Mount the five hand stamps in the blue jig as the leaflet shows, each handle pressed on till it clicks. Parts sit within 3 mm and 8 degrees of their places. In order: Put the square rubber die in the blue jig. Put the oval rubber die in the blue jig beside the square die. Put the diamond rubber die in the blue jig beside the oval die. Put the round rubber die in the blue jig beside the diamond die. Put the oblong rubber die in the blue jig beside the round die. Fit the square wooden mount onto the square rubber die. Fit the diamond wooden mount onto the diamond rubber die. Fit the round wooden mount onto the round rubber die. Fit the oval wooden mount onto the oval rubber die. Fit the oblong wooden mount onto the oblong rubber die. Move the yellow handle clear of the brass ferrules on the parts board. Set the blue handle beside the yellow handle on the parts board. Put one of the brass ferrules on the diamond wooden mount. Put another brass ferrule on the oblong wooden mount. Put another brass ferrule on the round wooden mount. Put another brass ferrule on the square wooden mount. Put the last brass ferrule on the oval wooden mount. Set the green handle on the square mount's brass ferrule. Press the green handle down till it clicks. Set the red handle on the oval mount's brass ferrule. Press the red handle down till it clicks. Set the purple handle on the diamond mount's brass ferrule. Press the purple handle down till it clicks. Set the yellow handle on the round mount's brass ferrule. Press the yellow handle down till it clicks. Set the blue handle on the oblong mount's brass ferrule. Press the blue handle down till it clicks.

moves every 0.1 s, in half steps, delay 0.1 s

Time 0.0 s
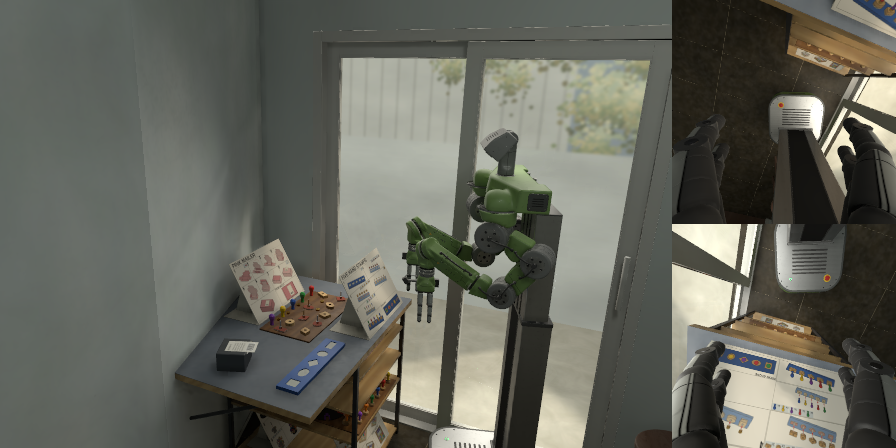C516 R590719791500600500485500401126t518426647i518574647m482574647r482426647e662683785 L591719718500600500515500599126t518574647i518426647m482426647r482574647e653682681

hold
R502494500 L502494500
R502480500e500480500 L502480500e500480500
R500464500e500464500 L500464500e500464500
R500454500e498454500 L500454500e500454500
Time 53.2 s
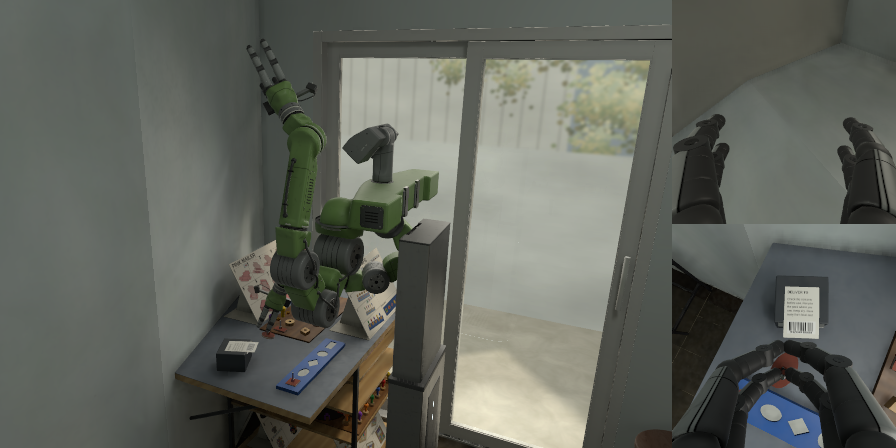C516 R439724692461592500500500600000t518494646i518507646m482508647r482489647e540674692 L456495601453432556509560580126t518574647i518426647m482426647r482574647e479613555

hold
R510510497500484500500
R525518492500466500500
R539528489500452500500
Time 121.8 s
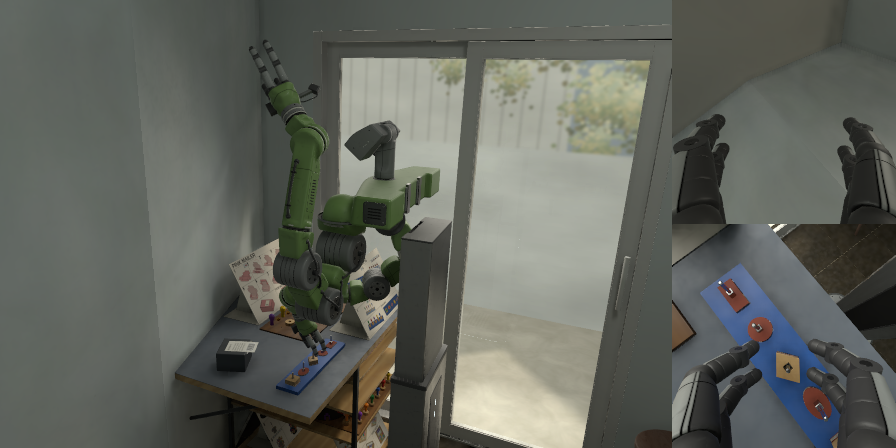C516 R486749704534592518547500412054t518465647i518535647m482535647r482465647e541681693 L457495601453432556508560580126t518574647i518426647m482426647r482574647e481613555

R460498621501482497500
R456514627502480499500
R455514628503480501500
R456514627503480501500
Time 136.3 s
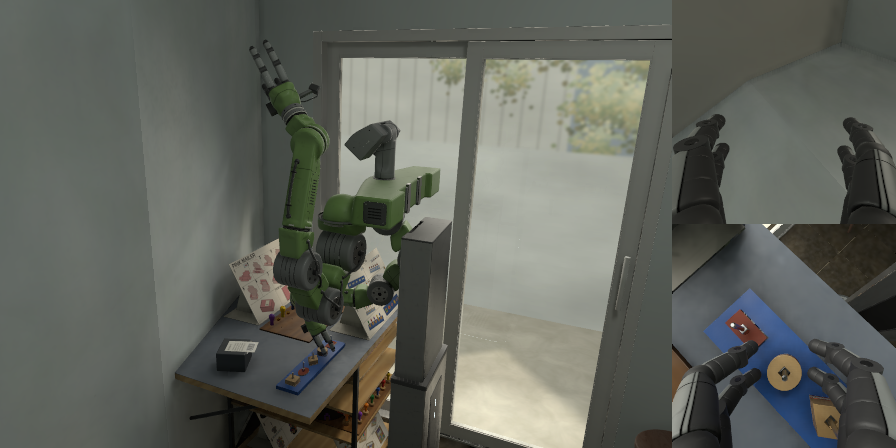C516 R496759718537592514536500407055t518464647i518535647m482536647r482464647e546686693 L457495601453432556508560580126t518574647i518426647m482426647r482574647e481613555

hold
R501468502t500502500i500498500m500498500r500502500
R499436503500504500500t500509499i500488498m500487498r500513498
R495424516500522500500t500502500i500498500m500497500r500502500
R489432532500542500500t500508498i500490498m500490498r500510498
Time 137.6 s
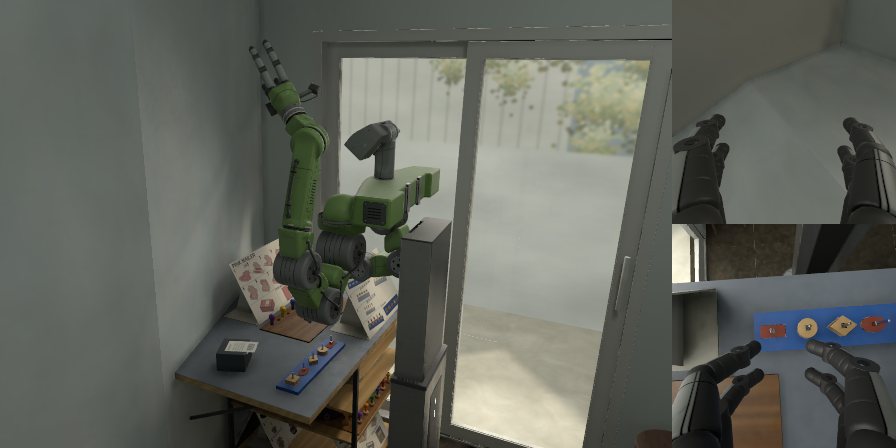C516 R486734736532593479447499415048t518468646i518532647m482532646r482468647e531668705 L457495602453432556508560580126t518574647i518426647m482426647r482574647e481613555

R477468547503564501500e479476538
R477470547501564502500
R478472549501562502500
R480470550501562502500e492484533
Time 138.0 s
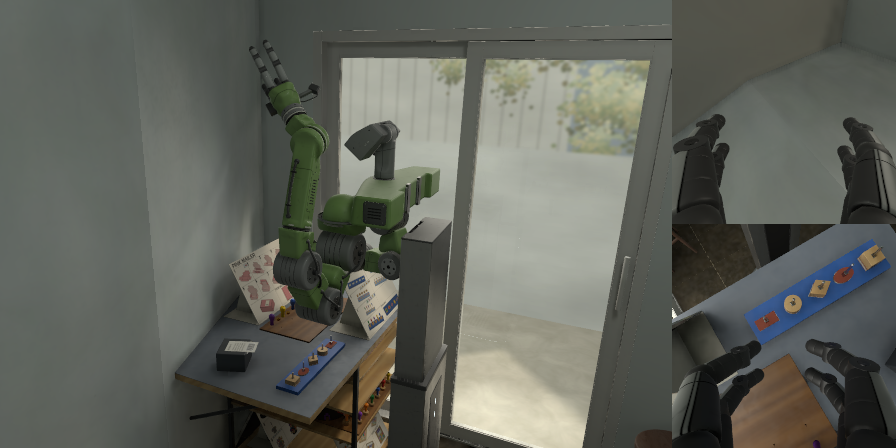C516 R480728745519593468414500449048t518467646i518532647m482532646r482468647e526663713 L457495602453432556508560580126t518574647i518426647m482426647r482574647e481613555

R482470549501564502500e497490530
R485472550501564502500e499488530
R488474553500562500500
R491474554500562500500
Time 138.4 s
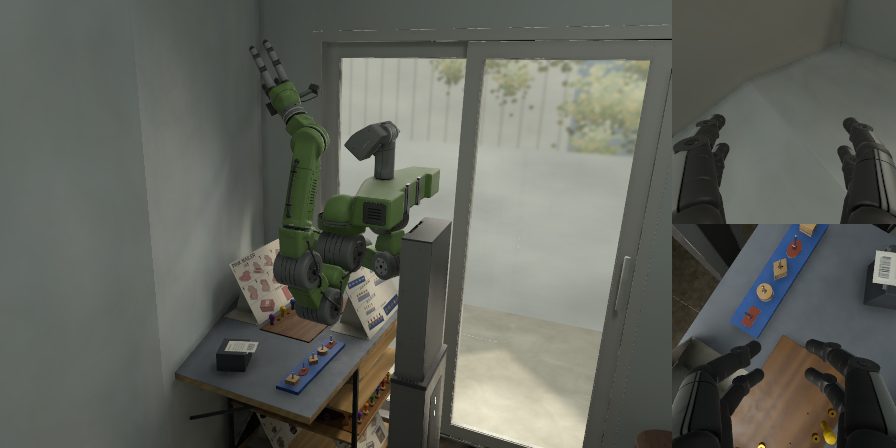C516 R476722756502593463400500493049t518467646i518532647m482532646r482468647e525659720 L457495602453432556508560580126t518574647i518426647m482426647r482574647e481613555

R492474555500564500500
R495474556500564500500
R498476559501562502500
R501478560501562502500
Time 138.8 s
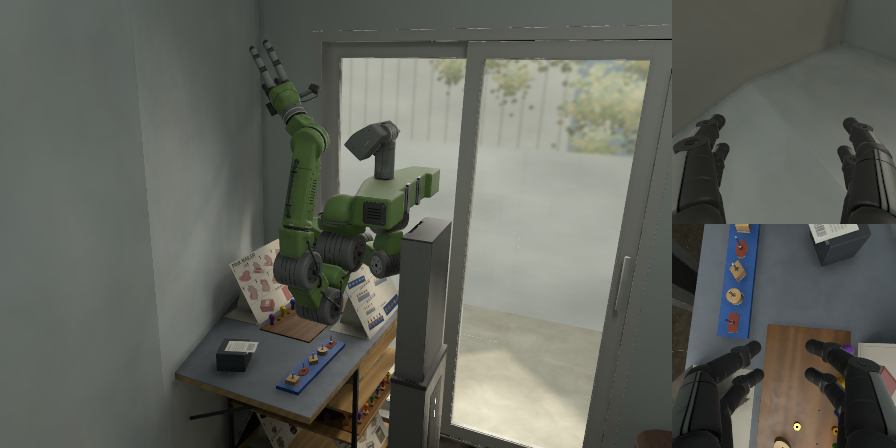C516 R473716768486593466408500539049t518467646i518532647m482532646r482468647e526655726 L457495602453432556508560580126t518574647i518426647m482426647r482574647e481613555

R505478560501564502500
R510480560501564502500
R513480563499564503500
R516482563499562503500
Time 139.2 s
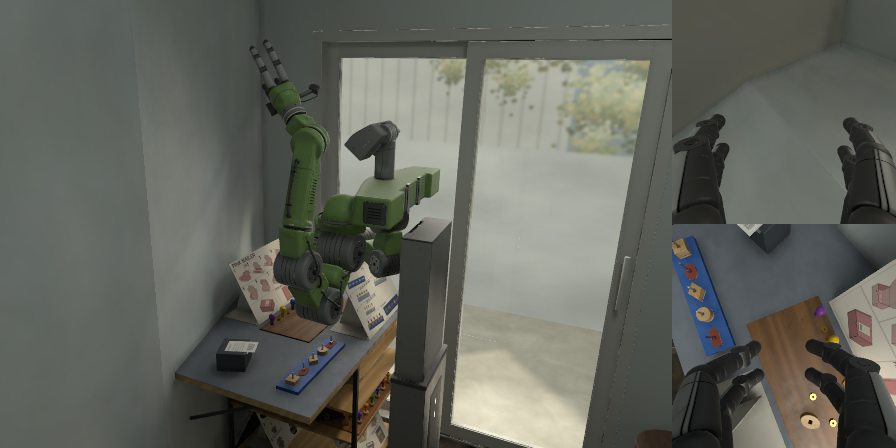C516 R474712781471593476436500577049t518467646i518532647m482532646r482468647e529653729 L457495602453432556508560580126t518574647i518426647m482426647r482574647e481613555

R520482566499562503500
R524484566499564503500
R529484566500564504500
R531486567502564504500
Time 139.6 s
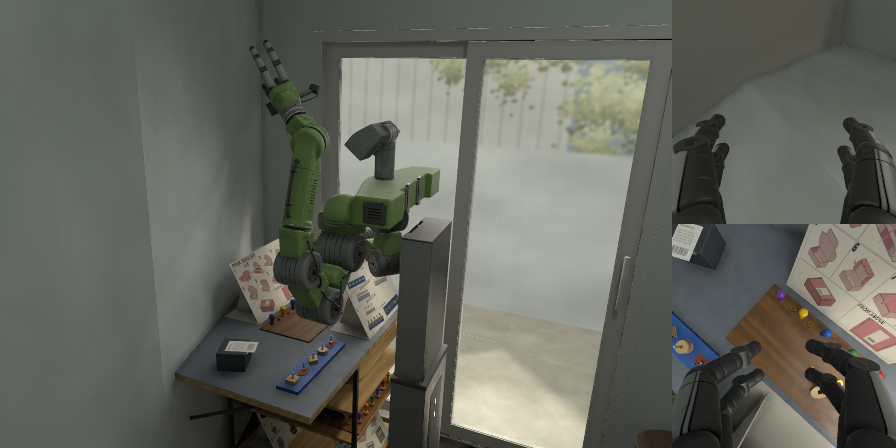C516 R478709796461592490478501598049t518467646i518532647m482532646r482468647e532652731 L457495602453432556508560580126t518574647i518426647m482426647r482574647e481613555

R536486567502562504500
R540488567503562505500
R543488568503564505500
R545490567503564505500
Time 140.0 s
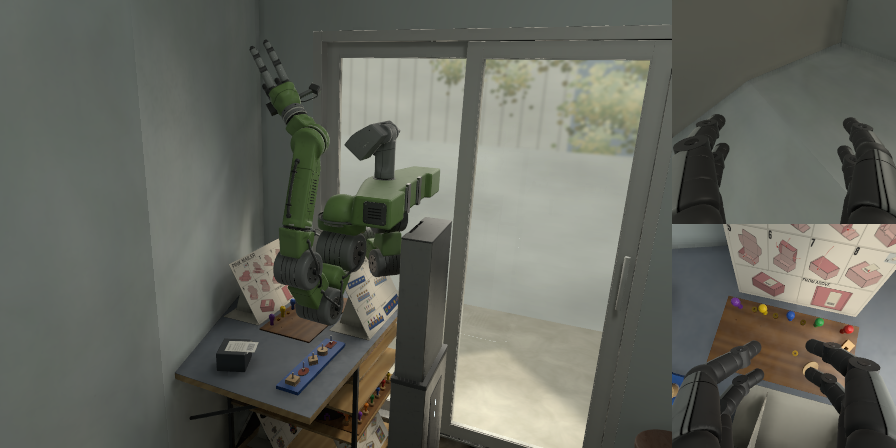C516 R485706811458590510524501597049t518467646i518532647m482532646r482468647e535652732 L457495602453432556508560580126t518574647i518426647m482426647r482574647e481613555

R545490567504564504500
R545490567504564503500
R545488567505564502500
R547488566505564502500
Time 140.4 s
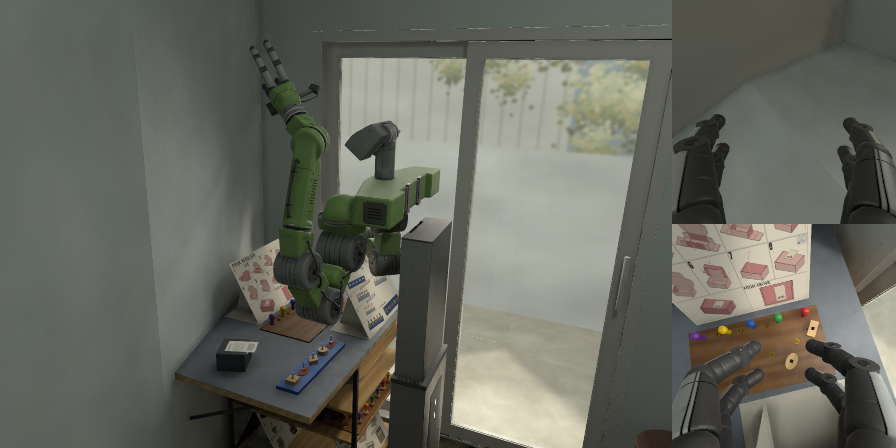C516 R494704827465589529566501575049t518467646i518532647m482532646r482468647e537651734 L457495602453432556508560580126t518574647i518426647m482426647r482574647e481613555

R546490564505562502500
R542490562505560502500
R534494550505550502500
R525496537504538500500
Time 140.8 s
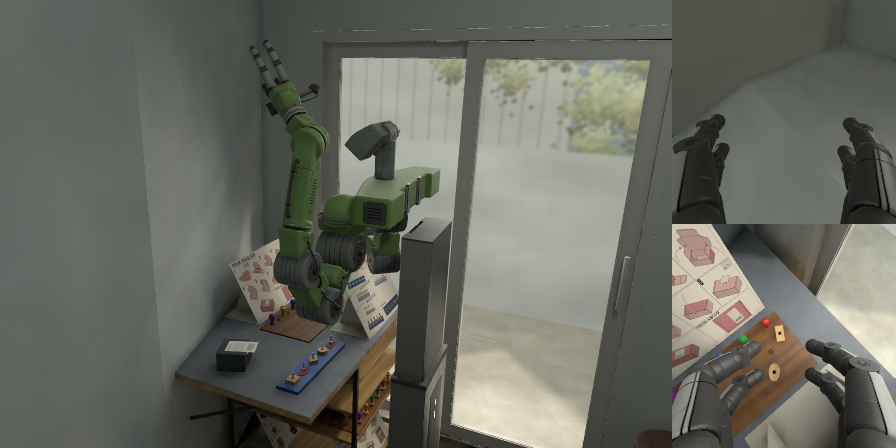C516 R504702841480587544592501539049t518467646i518532647m482532646r482468647e537650738 L457495602453432556508560580126t518574647i518426647m482426647r482574647e481613555

R513498518504520498500
R504498504
hold
R503498496500500500500
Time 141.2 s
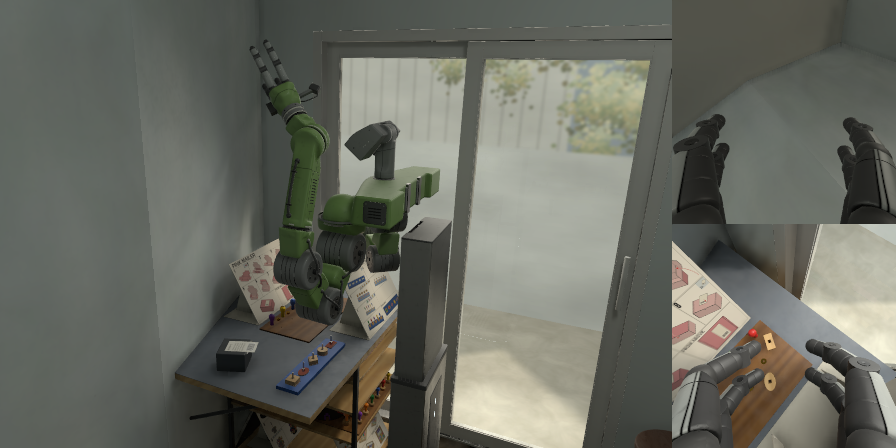C516 R506702845486587548596500527049t518467646i518532647m482532646r482468647e536649740 L457495602453432556508560580126t518574647i518426647m482426647r482574647e481613555

B501500500
R502500499 B508502502
B520504504
B529506506
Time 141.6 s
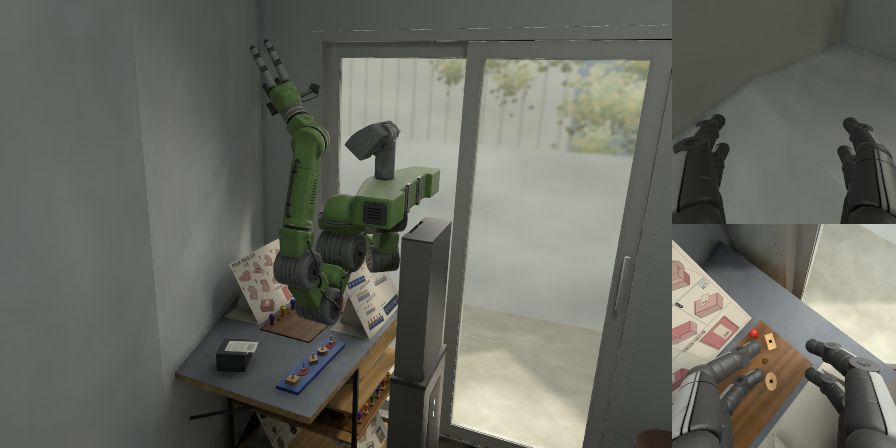C516 R505702845486587548596501527049t518467646i518532647m482532646r482468647e535649741 L458495602453432556508560580126t518574647i518426647m482426647r482574647e480613555

B530507506
B522505504
B512501502
B512498501
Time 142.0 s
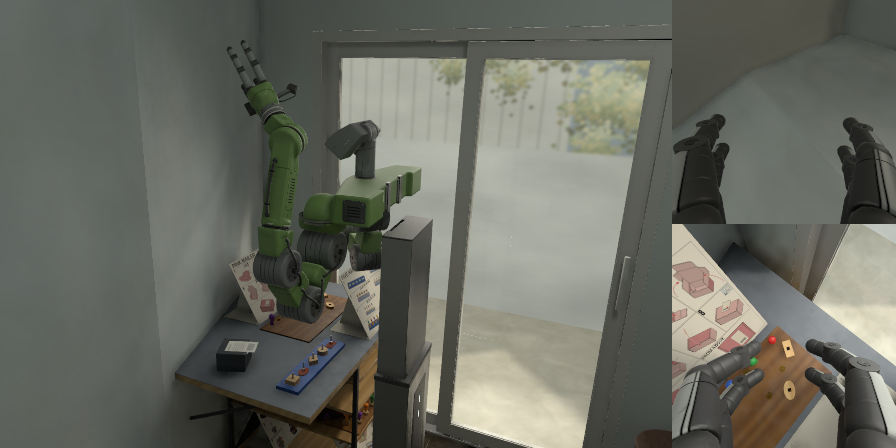C516 R487703847486587547596499529049t518467646i518532647m482532646r482468647e522649743 L441496604451433555507560580126t518574647i518426647m482426647r482574647e470613556

B522495502
R513498500 B534491504
B542489505
B545490505
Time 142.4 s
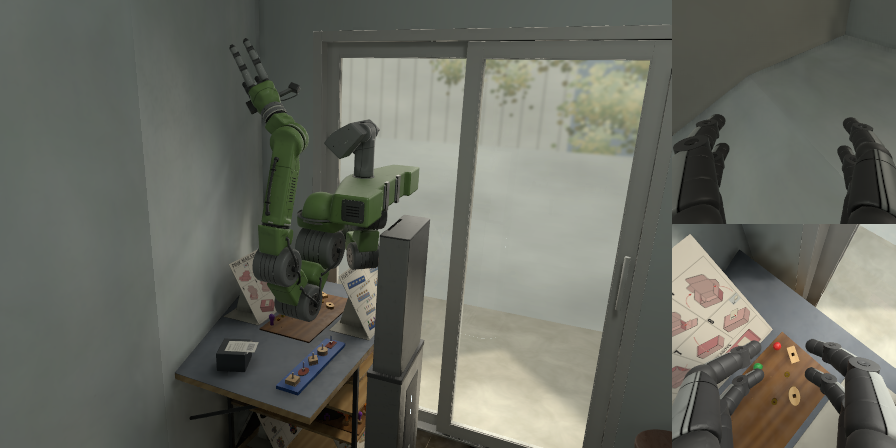C516 R483700851484586548595501530049t518467646i518532647m482532646r482468647e514650748 L443494606452431554505559580126t518574647i518426647m482426647r482574647e464613561

B541492504
B530494503
B515496502
hold
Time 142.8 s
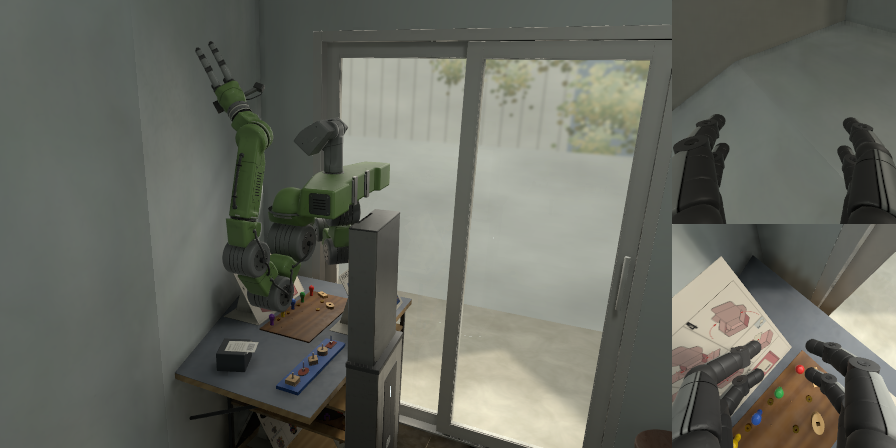C516 R461704863486587547595499531049t518467646i518532647m482532646r482468647e498649758 L418496621450433555506560580126t518574647i518426647m482426647r482574647e450613570

hold
hold
hold
hold
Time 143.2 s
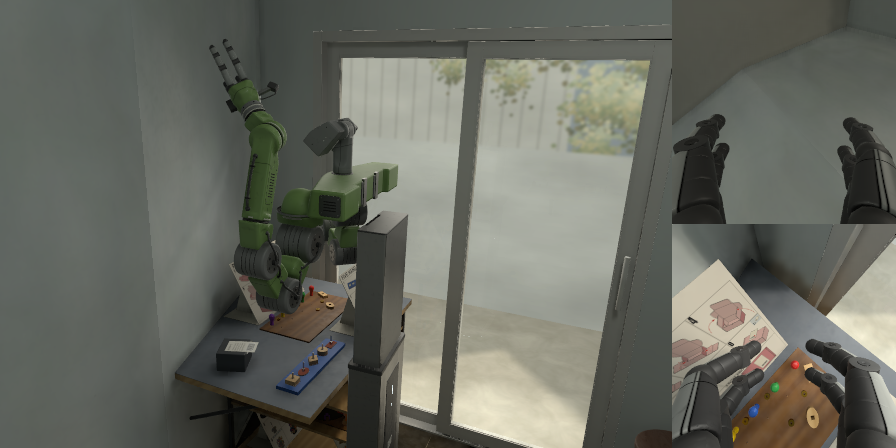C516 R467700860484586548595501531049t518467646i518532647m482532646r482468647e498650758 L429494615451431554504560580126t518574647i518426647m482426647r482574647e452613570

hold
hold
hold
hold
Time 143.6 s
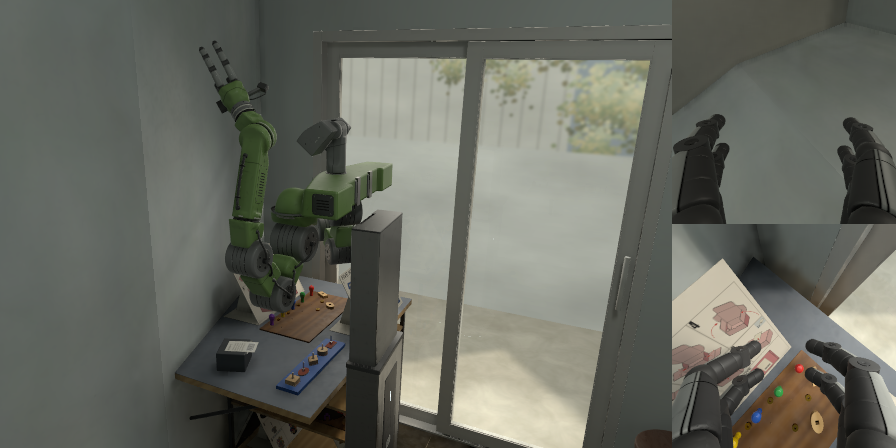C516 R463703862485587547595500531049t518467646i518532647m482532646r482468647e497649759 L422495619450432554506560580126t518574647i518426647m482426647r482574647e450613571

hold
R506504493500486500500e504510500
R504514489499468498500
R509522485499454498500
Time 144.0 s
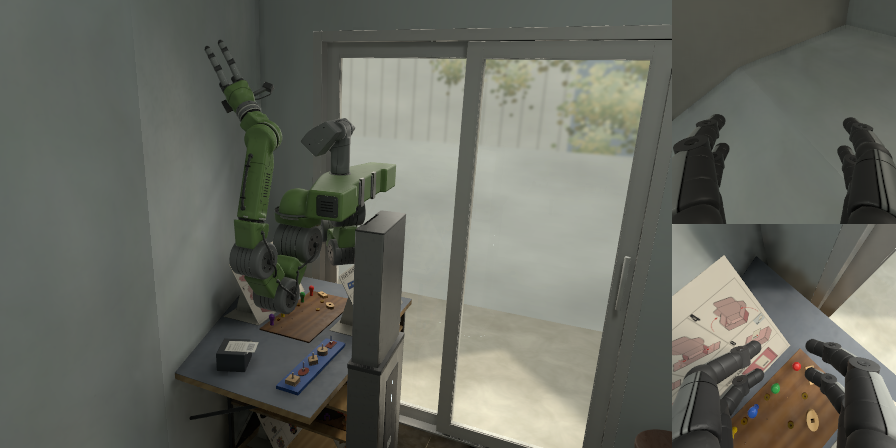C516 R465703860481587546593500537049t518467646i518532647m482532646r482468647e498650758 L426495616451432554505560580126t518574647i518426647m482426647r482574647e450613571

R516524482497444499500
R522526477497438499500
R525522473497436499500
R525522473499436498500
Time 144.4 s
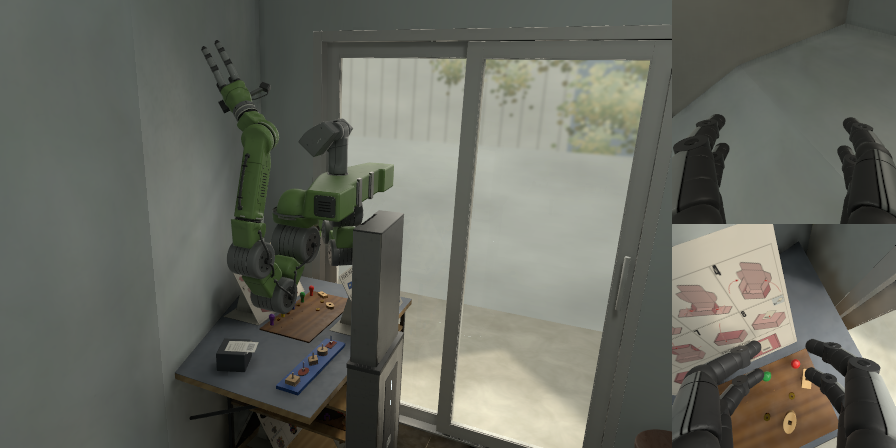C516 R468708856466588534570500572049t518467646i518532647m482532646r482468647e503653759 L424495618451432554505560580126t518574647i518426647m482426647r482574647e450613571

R523526474499438498500
R522526475499438498500
R521526473497436499500
R521524473499436498500
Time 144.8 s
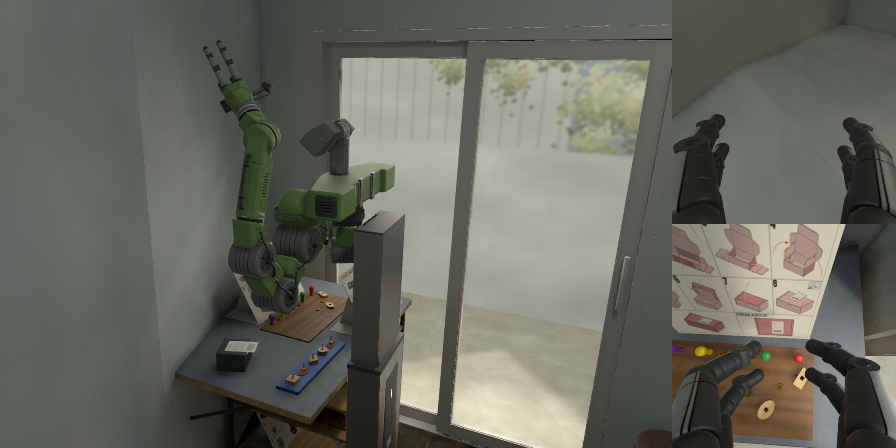C516 R472713850455588515530499595049t518467646i518532647m482532646r482468647e507653764 L425495617451432554505560580126t518574647i518426647m482426647r482574647e450613571

R523524474499438498500
R525524473498438496500
R525524473500438496500
R524524471501438497500
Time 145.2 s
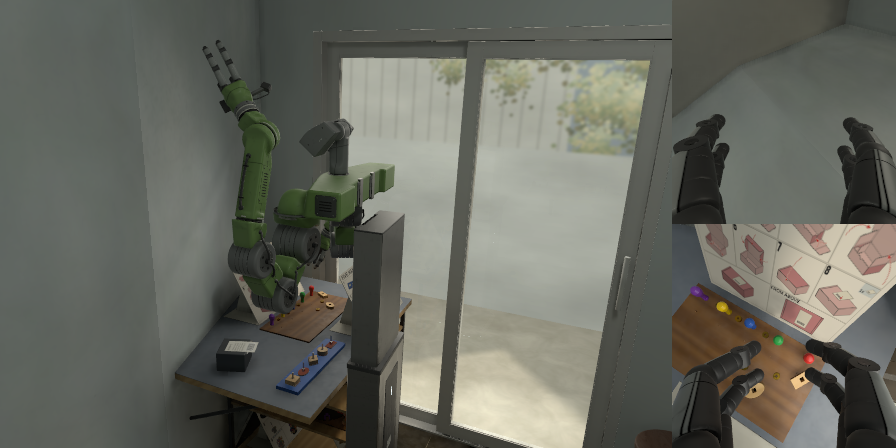C516 R477719844455589493484500599049t518467646i518532647m482532646r482468647e509652771 L425495617451432554505560580126t518574647i518426647m482426647r482574647e450613571

R524524471501438497500
R525524473501438497500
R525524473501438497500
R525524473501438497500
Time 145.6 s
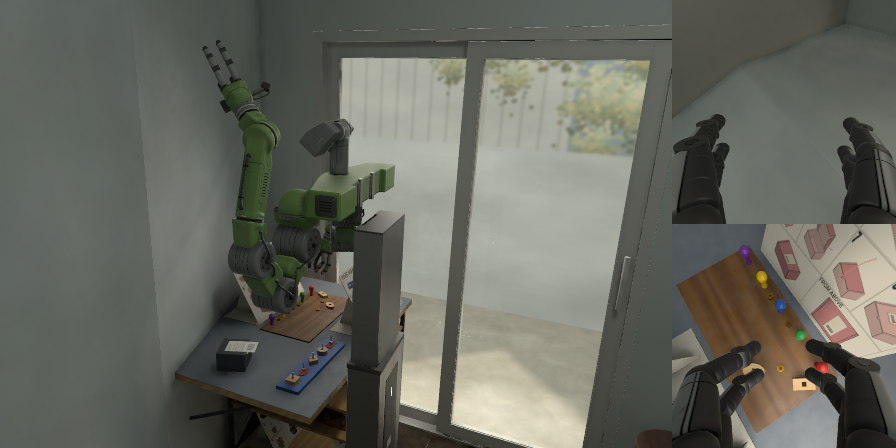C516 R482725838464590475442500581049t518467646i518532647m482532646r482468647e509651778 L425495617451432554505560580126t518574647i518426647m482426647r482574647e450613571

R527524472503438497500
R527524472503438497500
R527524472504438498500
R528522474502436499500
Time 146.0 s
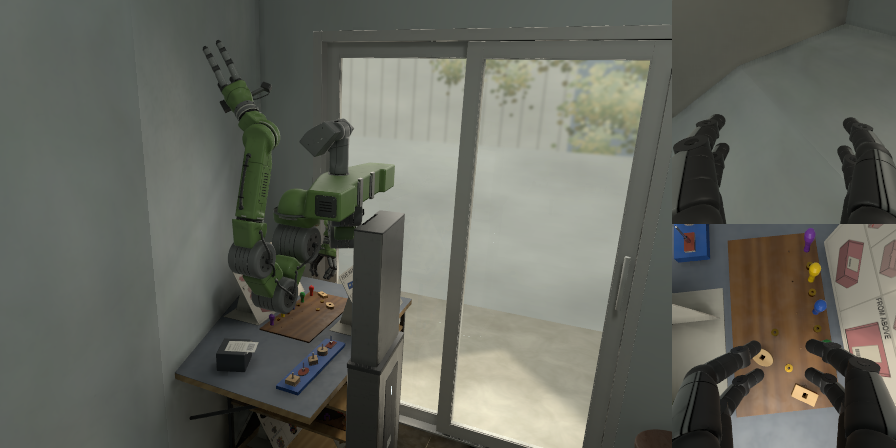C516 R488730832480591463411500546049t518467646i518532647m482532646r482468647e507652781 L425495618451432554505560580126t518574647i518426647m482426647r482574647e450613571

R528524474502438499500
R529524476504438498500
R529524476504438498500
R529522476504438498500
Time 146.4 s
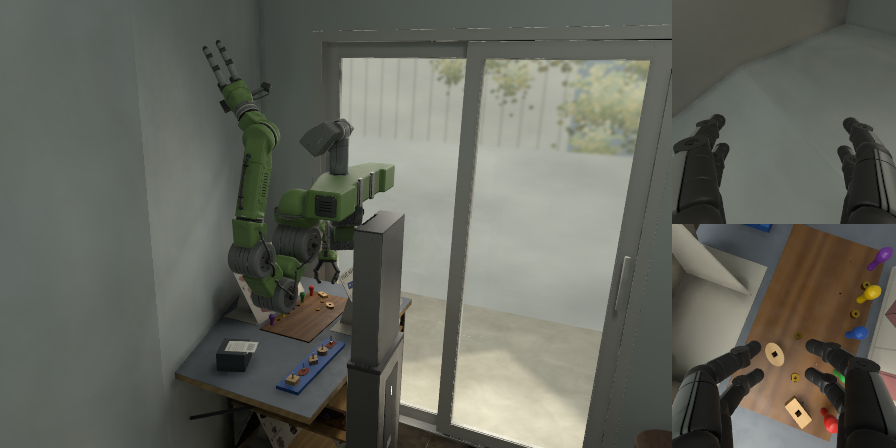C516 R494736827499592460400499501049t518467646i518532647m482532646r482468647e505658779 L425495618451432554505560580126t518574647i518426647m482426647r482574647e450613571

R527522477502440499500
R522520481502452499500
R518514485502464499500
R512506492500480500500
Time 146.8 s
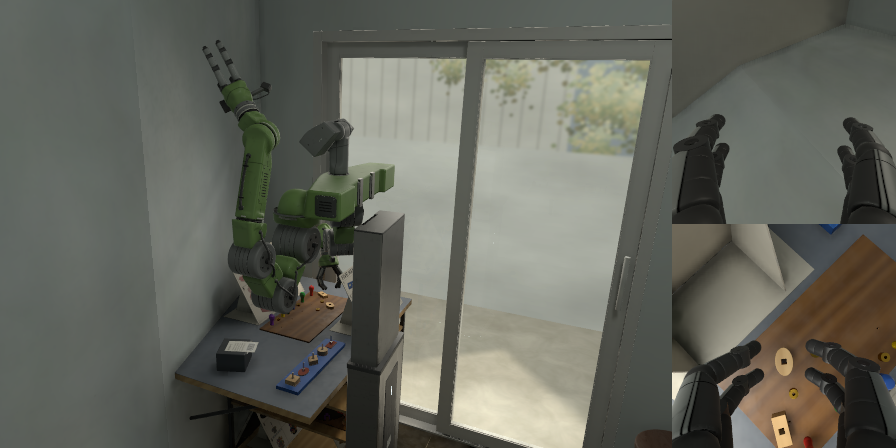C516 R500740823514592464407500463049t518467646i518532647m482532646r482468647e503666772 L425495617451432554505560580126t518574647i518426647m482426647r482574647e450613571

R505502498500494500500
R502500499
hold
hold
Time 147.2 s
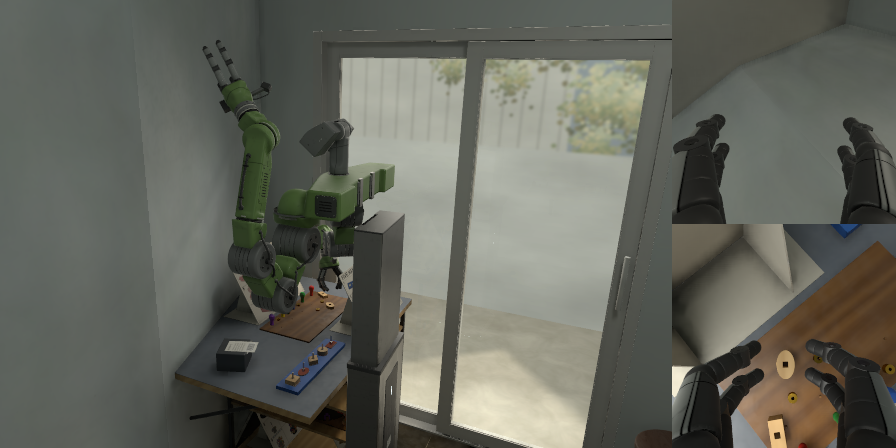C516 R501741823516592465409500458049t518467646i518532647m482532646r482468647e503668771 L425495617451432554505560580126t518574647i518426647m482426647r482574647e450613571

hold
R501498497
R501496497
hold
R501498497
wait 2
R502504499 L503504497
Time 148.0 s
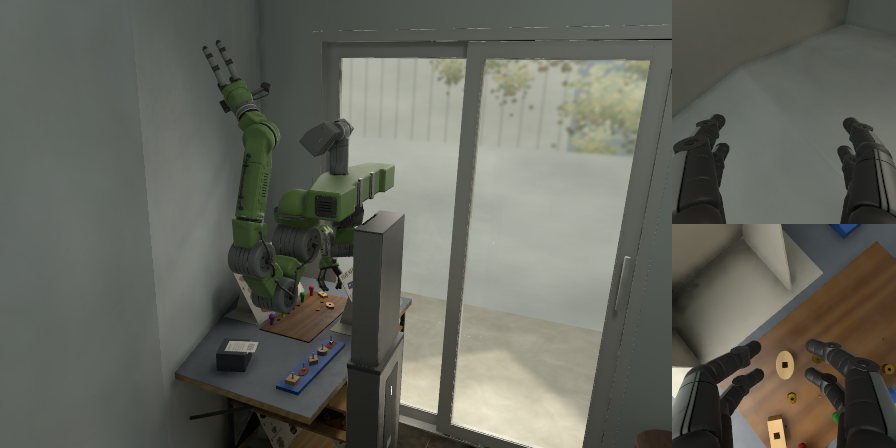C516 R500741823516592465409500458049t518467646i518532647m482532646r482468647e503668770 L425495617451432554505560580126t518574647i518426647m482426647r482574647e450613571

R502516499e500518500 L503518497e498518501
R502532499e500534500 L503534497e498534501
R501544497e500544500 L501544497e498544501
R500544500e500542500 L502544499e498544501
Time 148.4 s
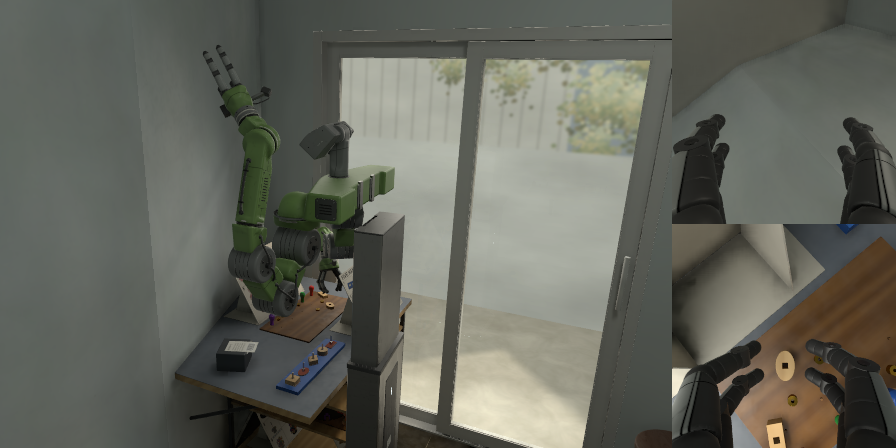C516 R501745823516592465409500458049t518467646i518532647m482532646r482468647e503672770 L425499617451432554505560580126t518574647i518426647m482426647r482574647e450618571

R500536500e500540500 L504536498e500536500
R502518499e499528498 L503518497
Re499510498
L505500496
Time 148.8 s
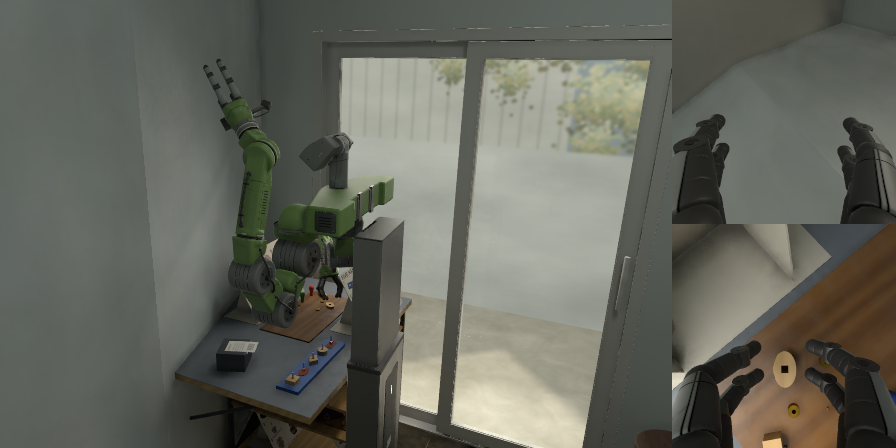C516 R500753823516592465409500458049t518467646i518532647m482532646r482468647e503680770 L424507618451432554505560580126t518574647i518426647m482426647r482574647e450625571

hold
R501500497
hold
R500512500
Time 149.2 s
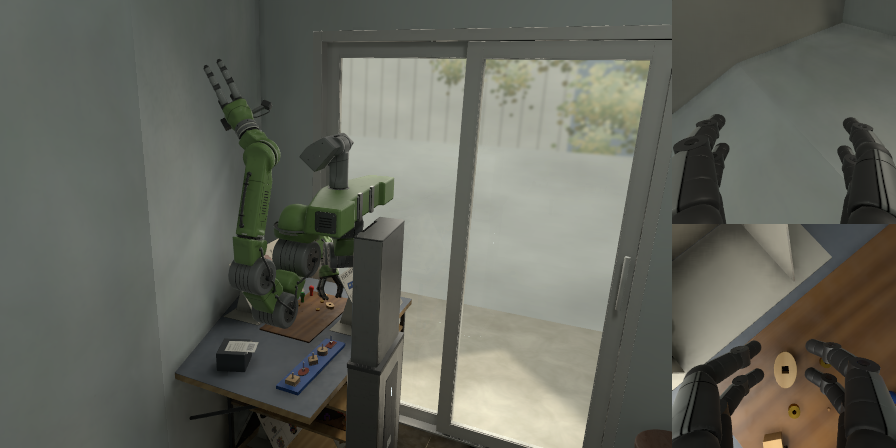C516 R501752823516592465409500458049t518467646i518532647m482532646r482468647e503680770 L425507617451432554505560580126t518574647i518426647m482426647r482574647e450625571

R497530503
R497542503500502500500
R499542503
R502530499
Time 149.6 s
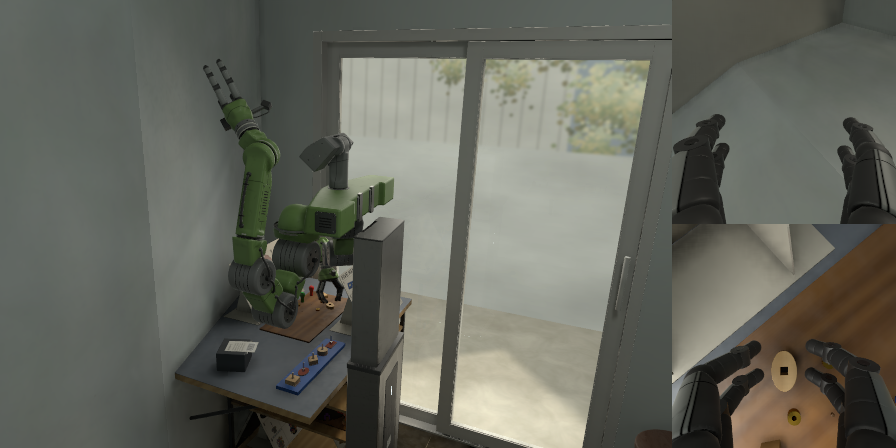C516 R500758823516592464409500459049t518467646i518532647m482532646r482468647e502681772 L424507617451432554505560580126t518574647i518426647m482426647r482574647e450625571

hold
hold
R501498497
Rm500497500r500503500
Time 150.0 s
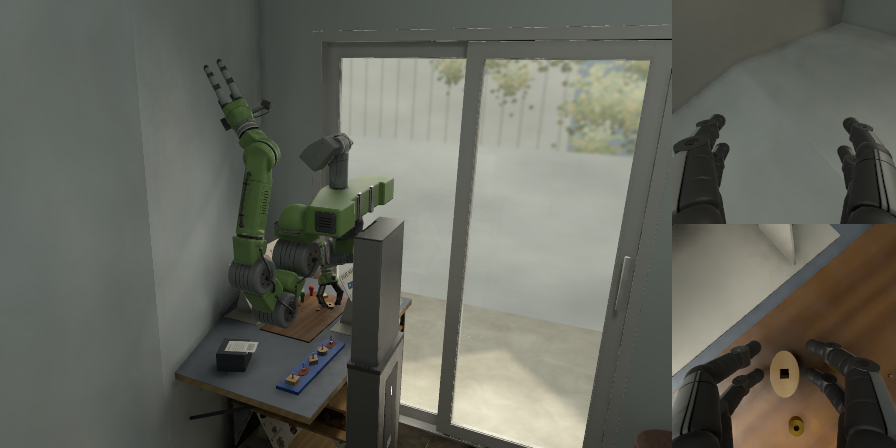C516 R500762823516592464409500459049t518467646i518532647m482532646r482468647e502681773 L425507618451432554505560580126t518574647i518426647m482426647r482574647e450625571

Rm500491502r500509502
hold
Rm500490501r500510501
Rm500488499r500512499
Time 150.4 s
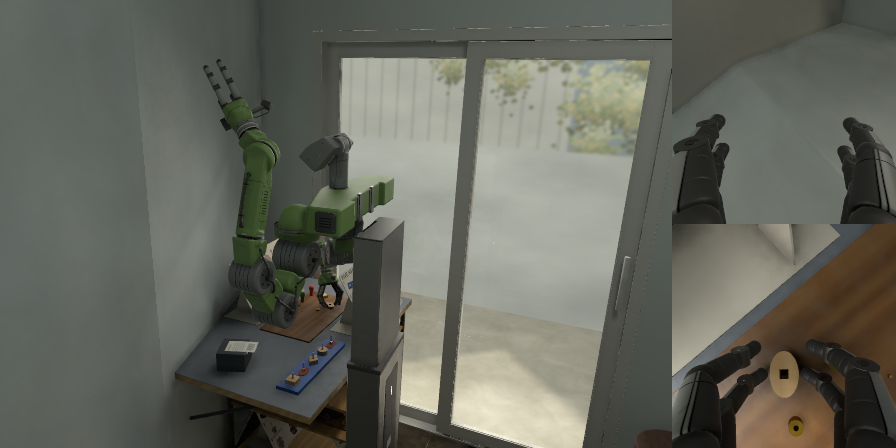C516 R500762823516592464409500459049t518467646i518532647m482526648r482474648e502682773 L424507617451432554505560580126t518574647i518426647m482426647r482574647e450625571

Rm500487498r500514498
Rm500487498
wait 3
R501498497 L503498497
R501486497e498488501 L503486497e500488500
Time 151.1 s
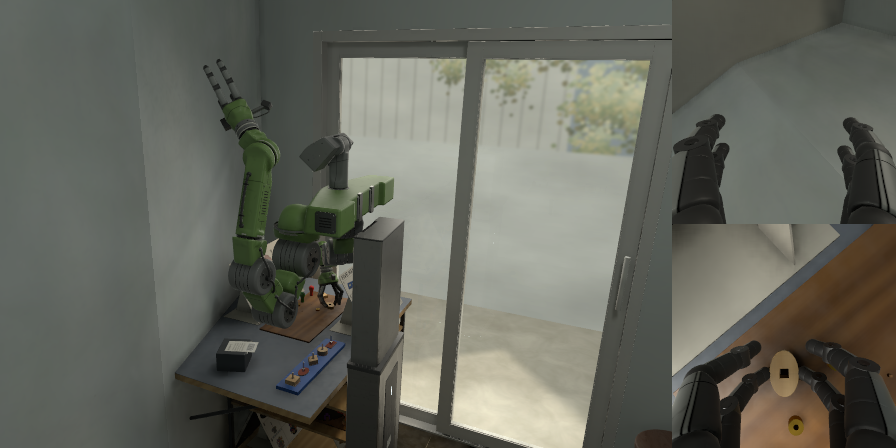C516 R500762823516592465409500459049t518467646i518532647m482523649r482476650e502681773 L424507617451432554505560580126t518574647i518426647m482426647r482574647e450625571

R502470499e498470501 L504470498e500470500
R502456499e498458501 L504458498e500458500
R501456497e498456501 L505458496e500458500
R502464499e498462501 L505464496e500466500
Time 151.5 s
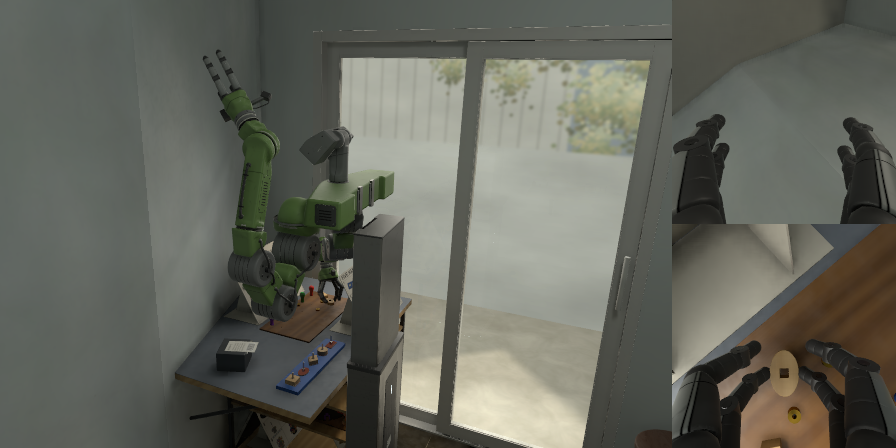C516 R500755823516592464409500459049t518467646i518532647m482524650r482477650e502676773 L424500618451432554505560580126t518574647i518426647m482426647r482574647e450619571

R502478499e499478503 L503480497
hold
hold
hold
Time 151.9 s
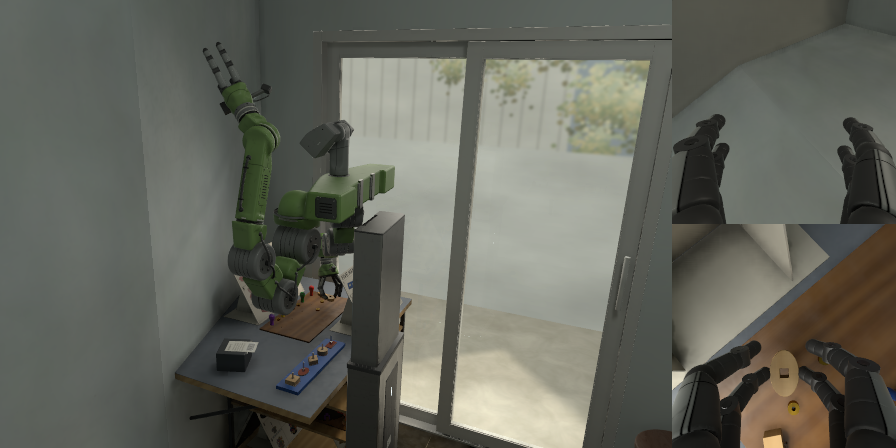C516 R500752823516592464409500459049t518467646i518532647m482524650r482477650e502671773 L425496617451432554505560580126t518574647i518426647m482426647r482574647e450615571

hold
R485484476500490500500
R467472451502480499500
R445472422502466499500
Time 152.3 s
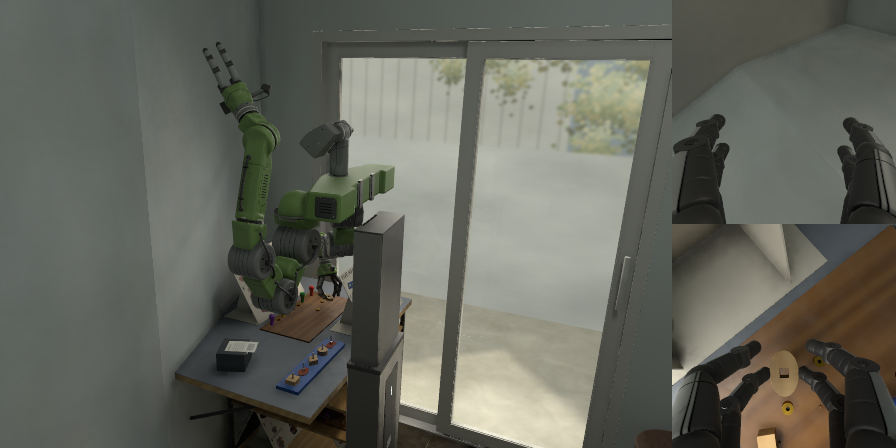C516 R497750821518592465411500454049t518467646i518532647m482524650r482477650e502672771 L425496618451432554505560580126t518574647i518426647m482426647r482574647e450614571

R426478400500456500500
R416482389498452501500
R416484389498452501500
R419484390498452501500
